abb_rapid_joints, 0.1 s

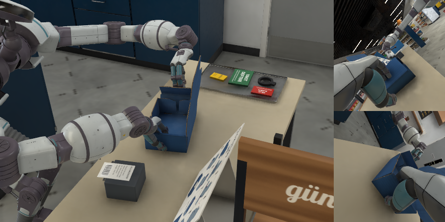R joints 128 52 -98 103 109 -39 -65, 790 -114 28, 44 10 -89, -11 99 6, 2, tips 24 46 151, 34 69 154, 6 68 153. L joints 99 54 -55 86 132 -66 -78, 796 210 96, 18 -49 -85, 9 87 -48, 55, tips 21 -20 153, 30 -95 154, 6 -96 154. Torso joints 274. Base. Camera 1119 -1366 1084, -20 80 -57, 98 21 -4
T_ROB_R: MoveAbsJ [127.5,51.9,-98.1,102.6,109.0,-38.6,-64.7], vmax, fine, tool0;
T_ROB_R: g_MoveTo 2.3;
T_ROB_R: Set_thumb [23.9,45.9,150.7];
T_ROB_R: Set_index [33.6,68.9,153.8];
T_ROB_R: Set_middle [6.4,68.3,153.3];
T_ROB_L: MoveAbsJ [99.3,53.5,-55.3,85.9,132.1,-66.4,-78.2], vmax, fine, tool0;
T_ROB_L: g_MoveTo 55.3;
T_ROB_L: Set_thumb [21.4,-19.9,152.8];
T_ROB_L: Set_index [29.8,-95.2,154.3];
T_ROB_L: Set_middle [6.0,-95.9,154.1];
Set_torso [274.5];
Set_base [0.0,0.0,0.0];

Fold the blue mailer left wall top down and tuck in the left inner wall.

T_ROB_R: MoveAbsJ [126.5,51.3,-98.4,101.7,109.1,-38.6,-66.1], vmax, fine, tool0;
T_ROB_R: g_MoveTo 0.0;
T_ROB_R: Set_thumb [26.0,77.6,136.6];
T_ROB_R: Set_index [28.7,45.8,142.9];
T_ROB_R: Set_middle [6.7,58.1,148.1];
T_ROB_L: MoveAbsJ [100.9,51.0,-56.9,88.1,129.3,-63.0,-74.7], vmax, fine, tool0;
T_ROB_L: g_MoveTo 55.7;
T_ROB_L: Set_thumb [21.3,-20.3,152.7];
T_ROB_L: Set_index [29.8,-95.7,154.4];
T_ROB_L: Set_middle [6.0,-96.0,154.1];
Set_torso [273.5];
Set_base [0.0,0.1,0.0];
